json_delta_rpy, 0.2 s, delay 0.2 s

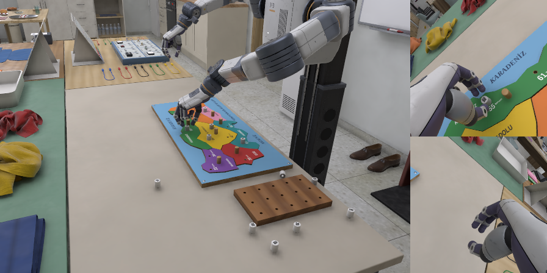R 399 -479 169, 0 0 -100, 100 0 0, 23, tips 15 28 124, 24 66 125, 6 66 125, -10 40 66, -21 40 59. L 492 39 48, 6 -8 -100, -98 20 -7, 22, tips 15 -29 124, 24 -66 125, 6 -65 125, -10 -40 64, -21 -39 58. Base. Camera 823 1080 549, -32 -83 -46, -94 35 1

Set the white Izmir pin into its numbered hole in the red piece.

{"left": {"position": {"x": 1.4, "y": 54.0, "z": 1.7}, "rotation": {"roll": 0.6, "pitch": 0.1, "yaw": -1.3}, "grip": 0.11, "thumb": {"thumb_x": 0.2, "thumb_y": -8.0, "thumb_z": -1.4}, "index": {"index_x": -1.0, "index_y": 4.8, "index_z": -1.1}, "middle": {"middle_x": -0.1, "middle_y": 4.4, "middle_z": -1.3}, "ring": {"ring_x": 0.1, "ring_y": 0.1, "ring_z": -2.5}, "little": {"little_x": -0.2, "little_y": 0.1, "little_z": -2.2}}}
